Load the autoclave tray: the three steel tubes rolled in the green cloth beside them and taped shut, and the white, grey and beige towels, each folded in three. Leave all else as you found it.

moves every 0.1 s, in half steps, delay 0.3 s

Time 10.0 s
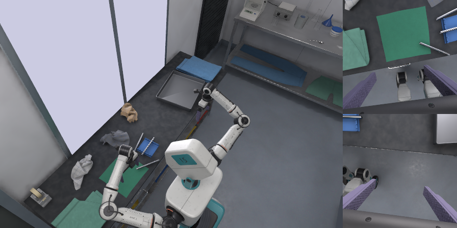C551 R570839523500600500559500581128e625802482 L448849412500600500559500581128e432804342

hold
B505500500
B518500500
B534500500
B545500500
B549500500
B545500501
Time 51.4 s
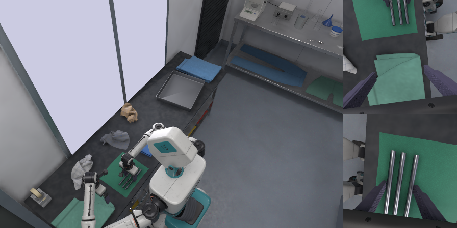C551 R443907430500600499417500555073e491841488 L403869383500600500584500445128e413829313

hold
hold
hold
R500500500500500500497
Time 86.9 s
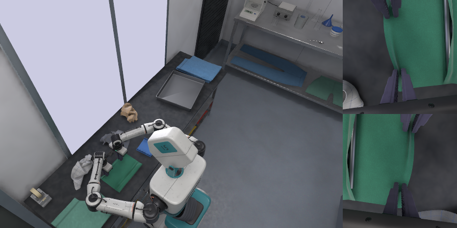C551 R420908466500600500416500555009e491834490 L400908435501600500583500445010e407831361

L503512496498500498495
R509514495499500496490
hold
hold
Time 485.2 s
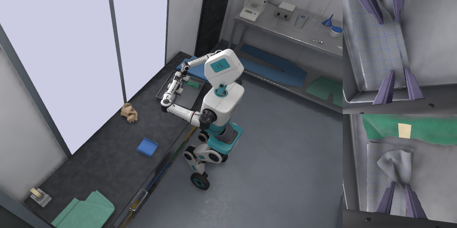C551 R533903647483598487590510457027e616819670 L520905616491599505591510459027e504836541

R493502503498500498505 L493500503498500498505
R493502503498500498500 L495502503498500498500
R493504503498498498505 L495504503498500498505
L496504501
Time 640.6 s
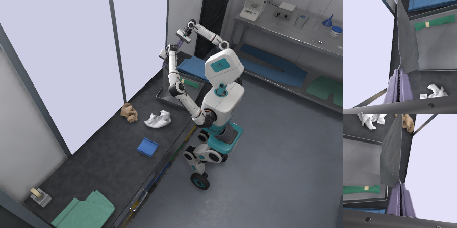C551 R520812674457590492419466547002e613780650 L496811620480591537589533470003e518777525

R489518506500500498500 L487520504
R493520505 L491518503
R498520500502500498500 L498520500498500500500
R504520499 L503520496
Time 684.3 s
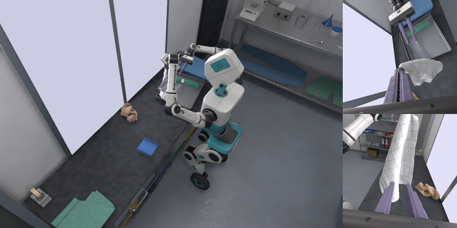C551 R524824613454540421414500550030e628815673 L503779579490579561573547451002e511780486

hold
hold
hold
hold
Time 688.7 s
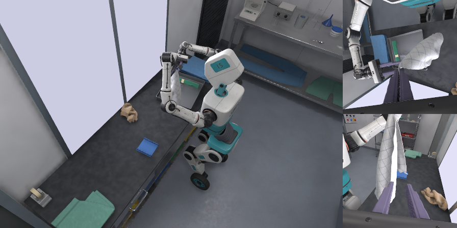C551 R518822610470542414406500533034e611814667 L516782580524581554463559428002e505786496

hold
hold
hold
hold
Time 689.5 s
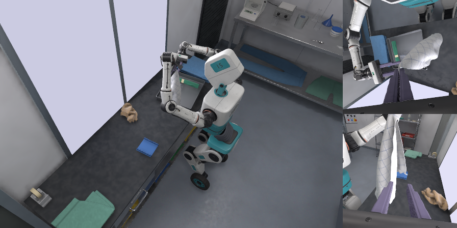C551 R518822610471542414405500532037e610814667 L516782580523581554462559428002e505786496

hold
hold
hold
hold
hold
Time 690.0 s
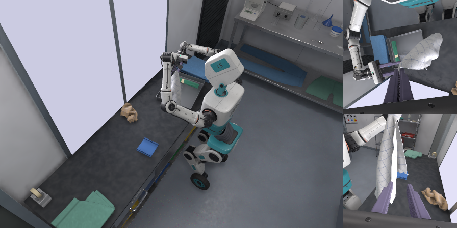C551 R518822610471542414405500533037e610814667 L516782580523581554462559428002e505786496

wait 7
R495500495500498500500
R490502488498496502500
R487504484496494501500
R484504485494492501503
R483504483494492501500
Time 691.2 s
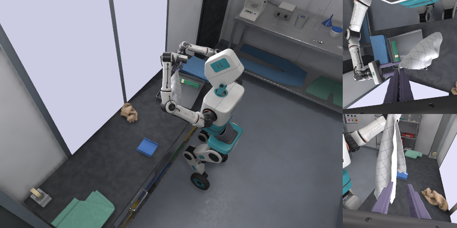C551 R517822609472542414405500531037e610814667 L516782580523581554462559428002e505786496

R481504481496492501504
R479504478496492501500
R480506476494490501500
R479506478494490501500
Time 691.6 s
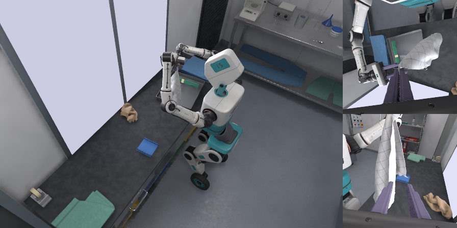C551 R514824605476538411403501526041e604816664 L516782580523581554462559428002e505786496

R481506479495492503500
R482506477495492503500
R482506477496492501503
R481506479496494499500
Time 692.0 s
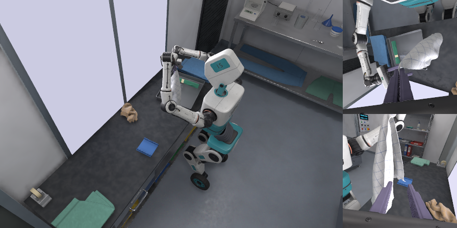C551 R509825601483534408402501519041e595818659 L516782580523581554462558428002e505786496

R485506479496494499500
R488508478498494502500
R490508474500496502500
R493508472500496500500
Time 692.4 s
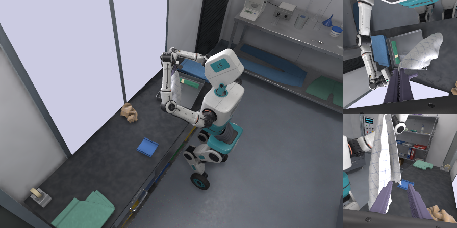C551 R506826595488531406401501513041e588819653 L516782580523581554462559428002e505786496

R497510469498496500500
R497512467498496500500
R499510467500496500500
R501508472500496500500
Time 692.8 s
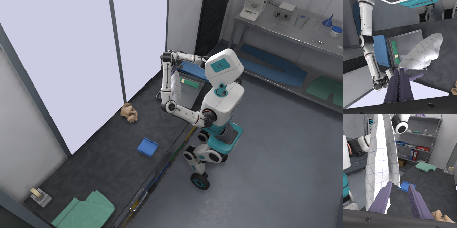C551 R504828590492530405400500509044e584821649 L516782580523581554462559428002e505786496

R502508476
R501506482498498500500
R502504488
hold
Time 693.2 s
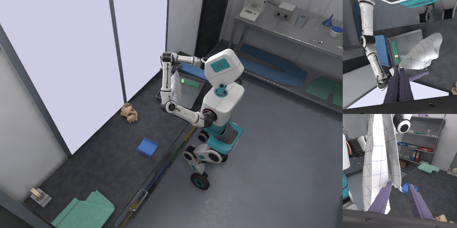C551 R504830583494530405400500506044e582822647 L516782579523581554462559428002e505786496

R500500498
hold
hold
hold
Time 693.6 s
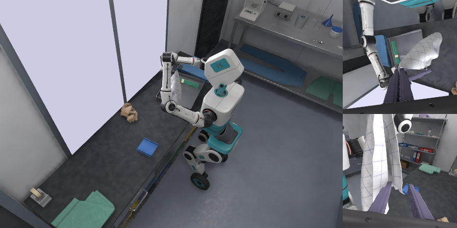C551 R504831581495529404400501506044e582823647 L516782580523581554462559428002e505786496

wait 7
R500500500500500500492
hold
hold
hold
R500502498500500500491
hold
R500502498500500500491
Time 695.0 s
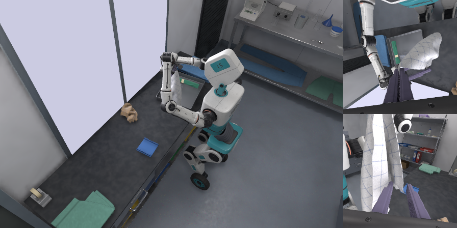C551 R504831581495529404400501505036e582823647 L516782580523581554462559428002e505786496

R500502498
R500502498500500500491
R500502498
R500500498500500500495
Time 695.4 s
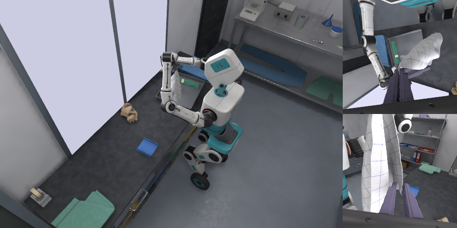C551 R505831580495529404400501505018e582823647 L516782580523581554462559428002e505786496

R500500498
R500500498
hold
hold
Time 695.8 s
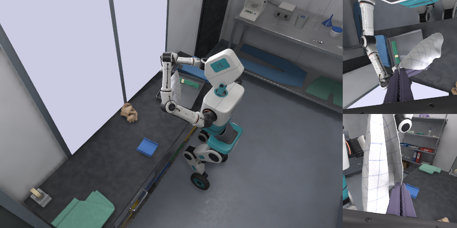C551 R505831580495529404400501505002e582823648 L516782580523581554462559428002e505786496

hold
hold
hold
hold
hold
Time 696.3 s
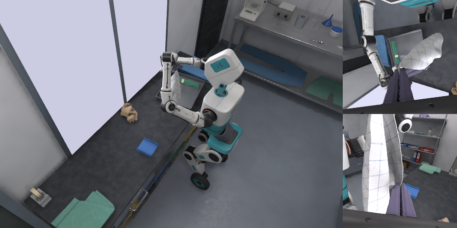C551 R505831580495529404400501505002e582823648 L516782580523581554462559428002e505786496

hold
hold
hold
hold
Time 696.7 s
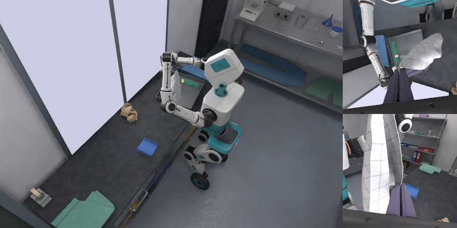C551 R505831580495529404400501505002e582823648 L516782580523581554462559428002e505786496

hold
R501496508502502500500 L497500495500502500500
R503492519504506501500 L493502493502504500500
R504490525504508499500 L491504490502504500500
R503488529504508499500 L490506490500506500500
R504486533504510501500 L488506488500506500500
R506486536504512501500 L486506487502506500500
R506484536504512499500e532480524 L486506485502506500500
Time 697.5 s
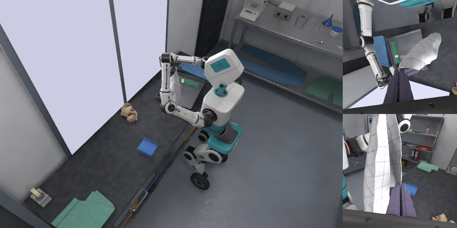C551 R505830583492531405400501509002e585822650 L515782578524581554460559430002e505787495

R506482536504512499500e529478521 L486506485500506500500
R506482536506512499500e529480519 L486506487500506502500
R508482536506512499500e530478517 L486508489502508502500
R509480530504512499500e530480517 L486508487502508500500
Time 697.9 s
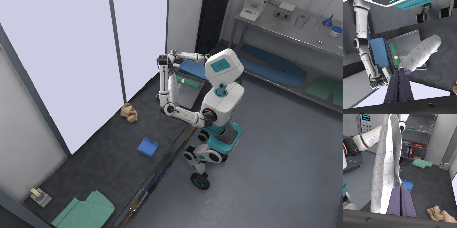C551 R506827590484534407402500518002e591819655 L512784575526580554457560432002e504789494

R510480526504512499500 L488510488500506498500
R512476524504512499500 L489512492500506500500
R512472524505512497500 L489514494500506500500
R512466522507512497500 L489516494502506500500
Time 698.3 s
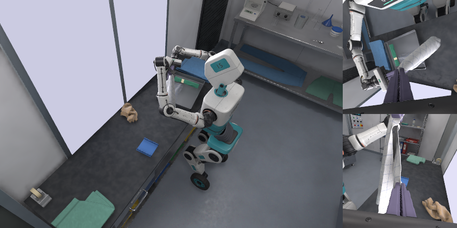C551 R508823598475538411404500527002e597814660 L509785573529580553453560435002e503791493

R512462522507514497500 L487520494502508498500
R512458522507516497500 L489522494502508498500e496512489
R512458522505516497500 L489522496500508498500
R513458520505514497500 L489522494500506500500
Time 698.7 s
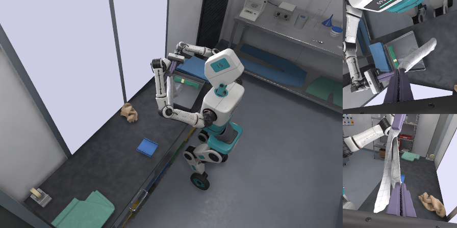C551 R510817603468542415406500535002e604809663 L507789571531579552450560438002e501794492

R513458520507512497500 L489522494502506500500
R511462518507512497500 L490520496502506500500
R509466516504512499500 L490518496500506498500
R508474515502510498500 L493516495
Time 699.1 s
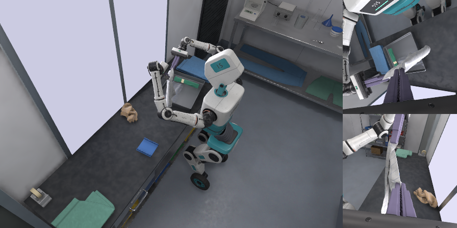C551 R513807608459546421411501546002e610803664 L504793570535579551447561441002e500797490

R506480513502508498500 L493512493500504500500
R502488511 L495506493
hold
hold
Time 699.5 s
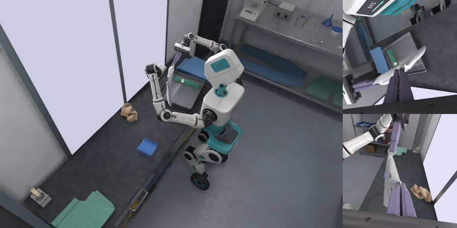C551 R515800610454550426415500553002e614797663 L503797570538577551446563445003e499800489

hold
hold
hold
hold
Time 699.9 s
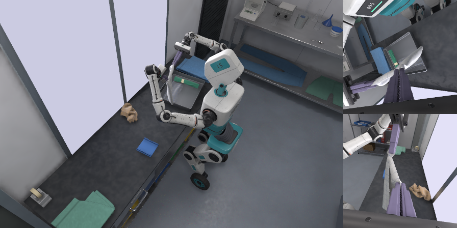C551 R515799611453551428416500554002e615796662 L503798570539577551445564446003e499801488

hold
hold
hold
hold
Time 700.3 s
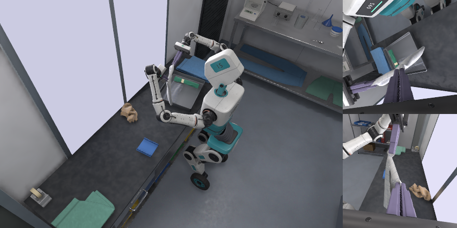C551 R515799611453551428416500554002e615796662 L503798570539577551445564446003e499801488

hold
hold
hold
hold
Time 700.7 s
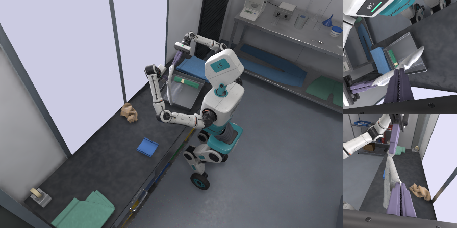C551 R515799611453551428416500554002e615796662 L503798570539577551445564446003e499801488

hold
hold
hold
hold
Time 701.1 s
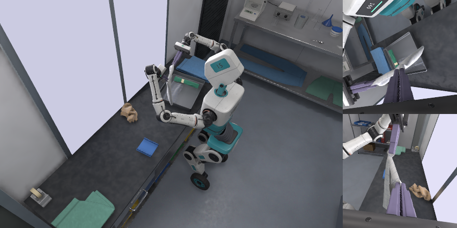C551 R515799611453551428416500554002e615796662 L503798570539577551445564446003e499801488

hold
hold
hold
hold
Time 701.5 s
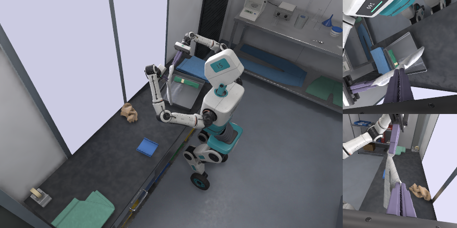C551 R515799611453551428416500554002e615796662 L503798570539577551445564446003e499801488

hold
hold
hold
hold
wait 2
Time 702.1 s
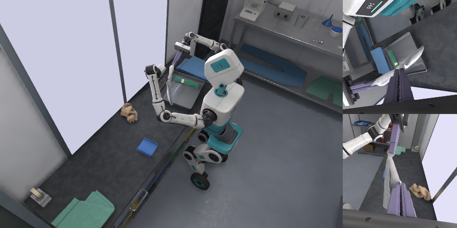C551 R515799611453551428416500554002e615796662 L503798570539577551445564446003e499801488

R499492508500504500500 L498506498496500499500
R499484506500508500500 L498510502
R497478504502510498500 L499514506496502499500
R498476502502512498500 L500514510496504499500
R496476499502512498500 L500514510496502497500
R498476500502512498500 L500514512498502498500
R498476498502510498500 L502516513498502498500
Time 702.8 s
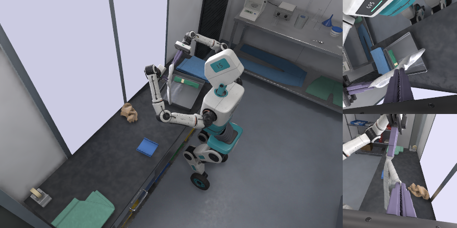C551 R515796610451552430418500558002e615794662 L503799571540577551445564446003e498802489

R499478496504510499500 L502516514498502498500
R496478497505510497500 L501514516498502498500
R499476496503510496500 L503516519498502498500
R499476496503510496500 L503516519498502498500
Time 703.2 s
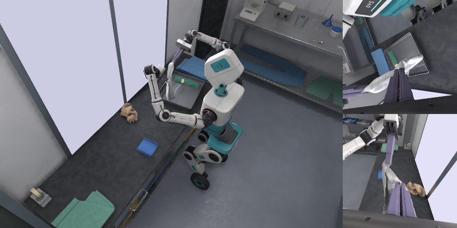C551 R514791610446554435423500564002e617790659 L503802574542576550446565447003e497803491

R498478498503510496500 L503516519498502498500
R498478498503510496500 L503514517498502498500
R500480498502510498500 L503514517498502498500e499502508
R500480498502508498500 L502512514498500498500e499500504
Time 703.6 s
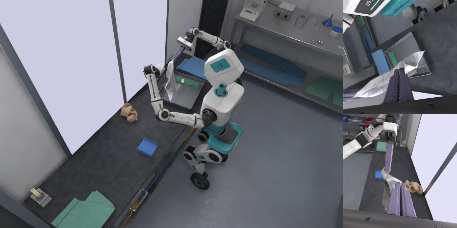C551 R514786609443557441428500570002e617785656 L503805578545575548446566447003e497805494

R500482498502506498500 L502512513498500498500
R500488500 L501510506
R502492502500504500500 L499508504500502500514
hold
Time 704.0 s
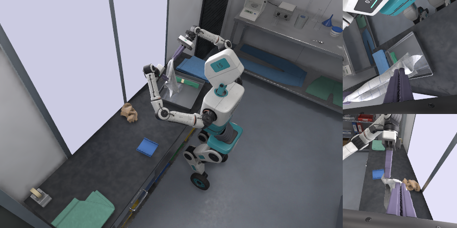C551 R514782608441560446433500574002e618780653 L504808582547574548447567448003e496805496

L500504498498500500500
hold
L498504498
hold
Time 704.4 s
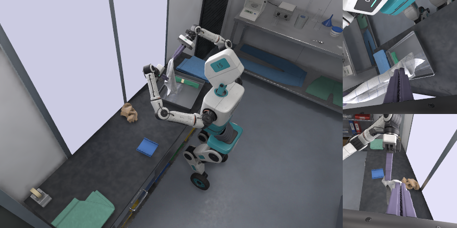C551 R514781608440562449435500576002e617779652 L504809583548574548447568449003e496806497

R500498500 L500500500500500502517
hold
hold
L500500500
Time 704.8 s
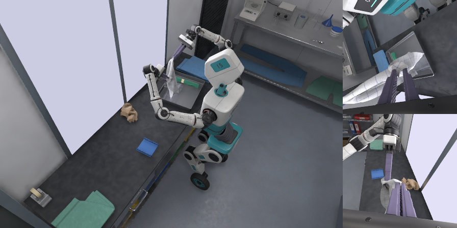C551 R514781608440561448435500576002e618779652 L504809583548574547448567448016e496806497

L500500500500500500517
hold
hold
hold
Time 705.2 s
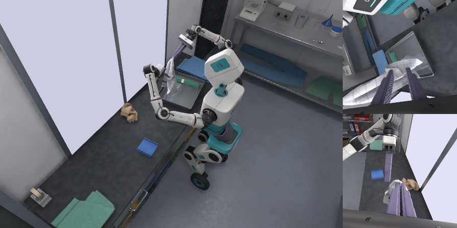C551 R514780608440561448435500576002e618779652 L504809583547574547447567448033e496806497

L498500498
L493496491498498498500
L487492484499496496500
L478488474499494492500
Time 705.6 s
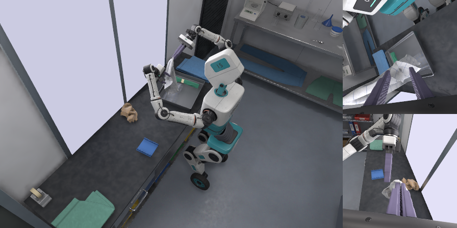C551 R514781608440561448435500576002e618779652 L504809583547574547447567448050e496806497

L471486469498490489500
L472486471496490489500
L477490478494488489500
L484496485492488486500
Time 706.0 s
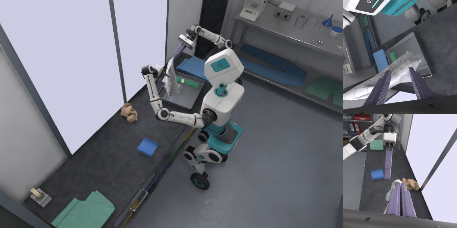C551 R514781608440561448435500576002e618779652 L501808579548573548451568446050e496806495

L487502492492486485497
L488506498489486482500e503500496
L490508500487484480500
L490510500485482479500
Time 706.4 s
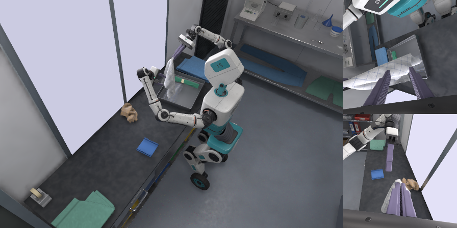C551 R514781608440561448435500576002e618779652 L496806574551570550463570439050e496806493

L490514500484482477496
L490516500482480475500
L489516502482480473500
L489516502484480473500
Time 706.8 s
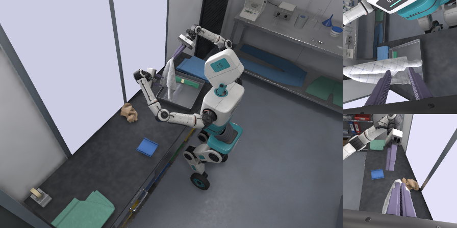C551 R514781608440561448435500576002e618779652 L494807574555567550481569430047e496807493

L491518505484482475497
L491516505484482475500
L491514505484484477500
L491514503485486479500e500504500
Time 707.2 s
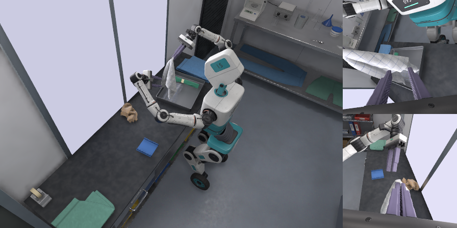C551 R514781608440561448435500576002e618779652 L492811574561561551506560420043e495809494

L493512503489488482496
L496508501492490486500
L496506501494492489500
hold
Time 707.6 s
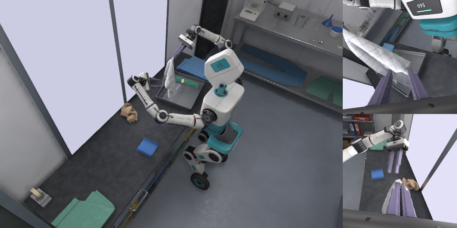C551 R514781608440561448435500576002e618779652 L490814575565556552526548416040e494811494

L500502500498498498500
hold
hold
hold
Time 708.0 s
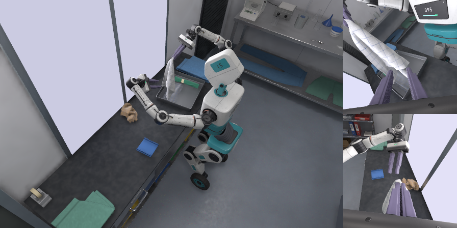C551 R514781608440561448435500576002e618779652 L489816575567553553534541416036e494813494

hold
hold
hold
hold
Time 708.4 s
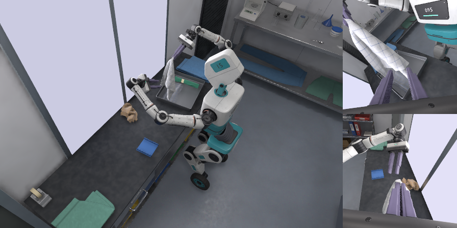C551 R514781608440561448435500576002e618779652 L489816575566553553535541416036e494813494

hold
hold
hold
hold
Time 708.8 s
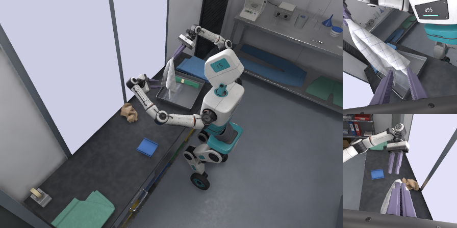C551 R514781608440561448435500576002e618779652 L489816575566553553535541416036e494813494

hold
hold
hold
hold
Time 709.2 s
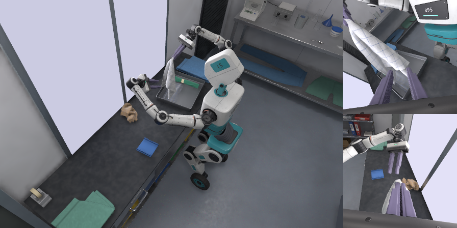C551 R514781608440561448435500576002e618779652 L489816575566553553535541416036e494813494

hold
hold
hold
hold
